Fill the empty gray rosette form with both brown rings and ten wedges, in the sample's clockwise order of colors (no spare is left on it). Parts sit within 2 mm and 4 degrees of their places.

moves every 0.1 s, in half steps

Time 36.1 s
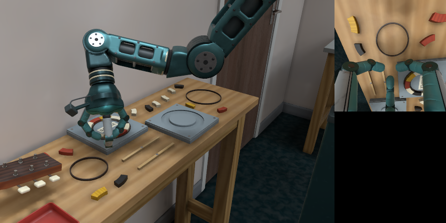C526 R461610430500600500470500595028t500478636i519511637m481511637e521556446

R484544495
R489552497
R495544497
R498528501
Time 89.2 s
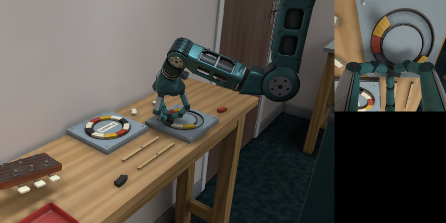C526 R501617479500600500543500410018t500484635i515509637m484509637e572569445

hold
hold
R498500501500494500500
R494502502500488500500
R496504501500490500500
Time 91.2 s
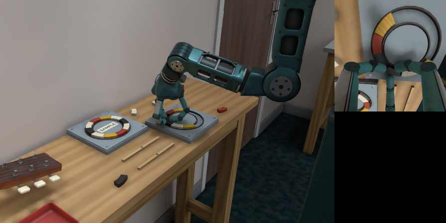C526 R501619479500600500548500413024t500481635i517510637m481511637e572569445

R502474518500508500500t500492501m495503500
R503478546500518500500i505503500
R504488575500530500500
R507496601500542500500
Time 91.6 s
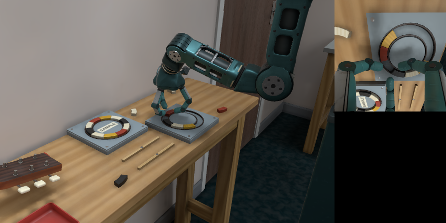C526 R502615489500600500536500407037t500473636i524514637m476514637e567570447

R508498620502548499500
R509500628502550499500
R509500628502552499500
R509498628502552499500
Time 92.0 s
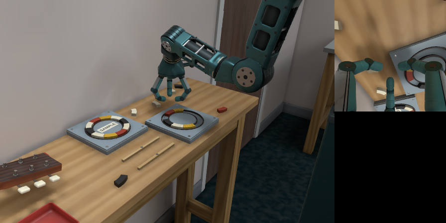C526 R503615515500600499500499400038t500473636i524514637m476514637e555568457

R508498626502552499500
R508502624502550499500
R509508615502546499500
R507516590502538499500
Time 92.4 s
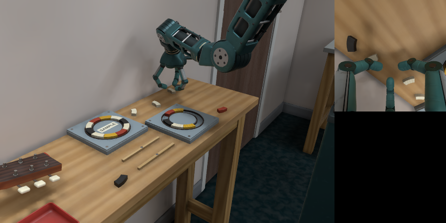C526 R506616541500600499464499407038t500473636i524514637m476514637e543560475

R504524562502526499500
R500524532502514499500
R499518509
R500514500
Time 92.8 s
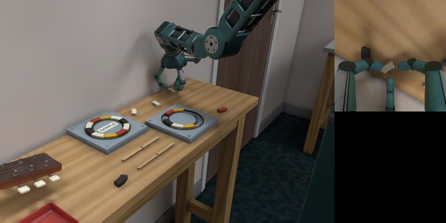C526 R506620550500600499453499412038t500473636i524514637m476514637e539555483

R499512498
hold
hold
hold
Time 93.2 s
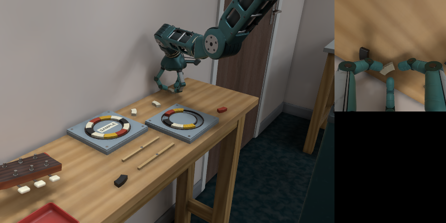C526 R506622549500600500453500412038t500473636i524514637m476514637e539555483

R500500500
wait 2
R500504500t500506500i495497499m505497499
R499506498
R499510498i495497500
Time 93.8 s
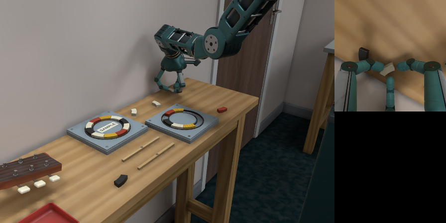C526 R506623549500600500453500412030t500477636i521512636m479512636e539555483

R499512498t500503500i496498500m504498500
Rt500502500i496498500m504498500
Rt500503500i496498500m504498500
Rt500503500i496498500m504498500
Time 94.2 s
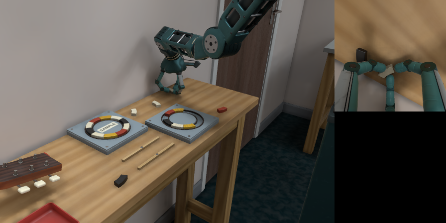C526 R506624549500600500453500412021t500480636i516509636m484509636e539555483

Rt500504500i496498500m504498500
Rt500501500i496498500m502499500
Rt500499500i496497500m500500499
R500500500t500502498i498499498m503498498
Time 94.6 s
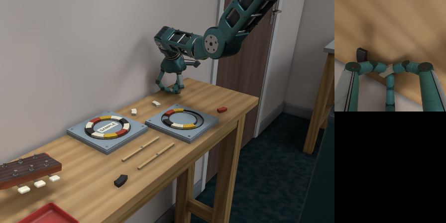C526 R506624549500600500453500412017t500481637i513508637m485509637e539555483

R500492500t500503498i498499498
R500478500
R502462493m504498498
R506452481500496500500
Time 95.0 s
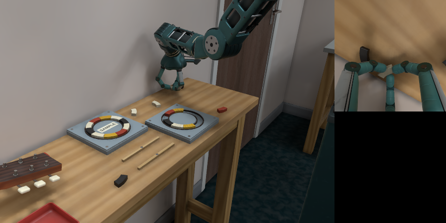C526 R506619549500600500453500412016t500481637i512507636m485509637e539556482

R513462456500486500500t500504498m504497497
R520480428499478498500m505497497
R526494403499472498500i499499499m505496497
R531498386500468500500m505496496
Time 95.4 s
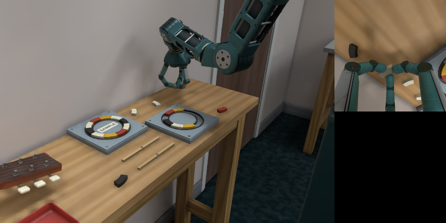C526 R510614535500600500466500406016t500481637i512507635m485509637e548564469

R535502377500466500500m505496496
R535504377498466501500m505496496
R531506384497466499500m505496497
R529508397497470499500t500505497m505496497
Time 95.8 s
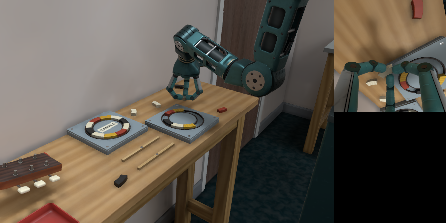C526 R517614509500600501490501400016t500481637i512507635m485508637e564569449

R521508423498478501500i499499500m505495497
R511506452498486501500m505495497
R505508477m505495496
R502510493m505495496
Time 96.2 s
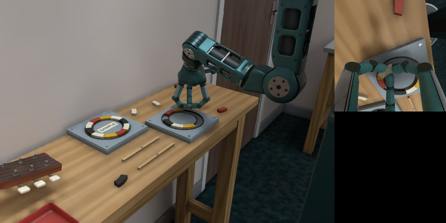C526 R520616497500600501502501400016t500481637i512507636m485508637e574569443

R500508500m505495496
Ri500499500m505495496
Ri500499500m504495496
Ri500499500m504495496
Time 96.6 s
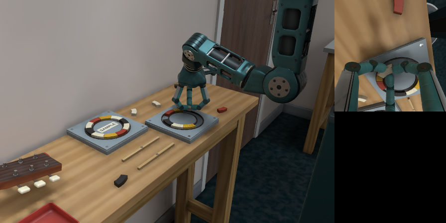C526 R520617497500600500502500400016t500481637i512507636m485508637e574569442

R500500500500498500500m504495496
Ri500499500m504495496
Ri500499500m504495496
Ri500499500m504495496
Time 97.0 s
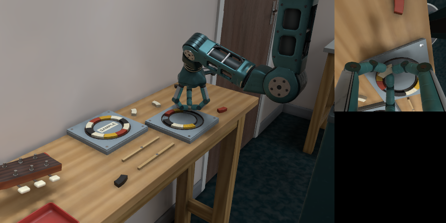C526 R520617497500600500503500400016t500481637i512507636m485508637e574569442

Ri500499500m504495496
R503500501500492500500i500499500m504495496
R504500501500486500500i500499500m504495497
R504504501500490500500i500499500m504495497
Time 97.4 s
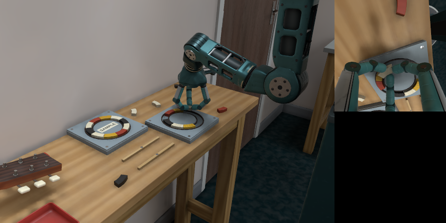C526 R520617498500600500508500400016t500481637i512507636m485509637e575569442

R502508499500496500500i501499500m504495497
R500512500i501499500m505495497
R498514501i499499499m504495497
R498514501i497498497m505496497
